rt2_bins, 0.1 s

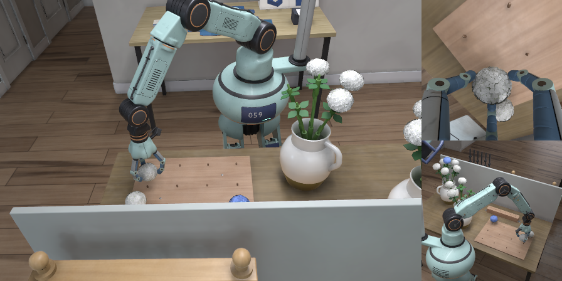R 300 -460 78, 0 -1 -100, 93 36 0, 65, tips 0 -40 146, 35 21 146, -36 20 146. Base. Camera 1233 -304 930, -78 6 -63, 13 99 -6

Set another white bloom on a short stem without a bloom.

0 128 128 131 128 128 128 164 128 128 128 128 128 128 128 128 128 128 128 128
